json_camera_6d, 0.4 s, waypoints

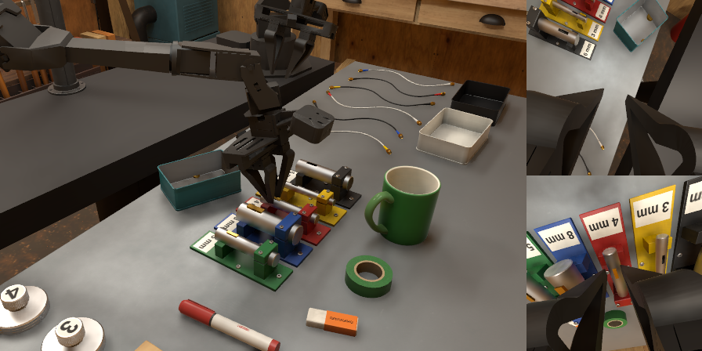R 18 29 751, 19 89 41, 57 -44 70, 18. L 33 -195 894, -27 93 25, -88 -34 33, 28. Camera 476, 1 -84 -54
{"right": {"position": [0.018, 0.029, 0.751], "rotation": [-0.801, -0.103, 0.590, 0.569, -0.438, 0.696], "gripper": 0.018}, "left": {"position": [0.033, -0.195, 0.894], "rotation": [-0.392, 0.128, -0.911, -0.880, -0.342, 0.330], "gripper": 0.028}}

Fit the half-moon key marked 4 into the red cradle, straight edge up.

{"right": {"position": [0.020, 0.014, 0.741], "rotation": [-0.798, -0.099, 0.594, 0.571, -0.439, 0.694], "gripper": 0.018}, "left": {"position": [0.033, -0.195, 0.894], "rotation": [-0.392, 0.128, -0.911, -0.879, -0.342, 0.331], "gripper": 0.028}}
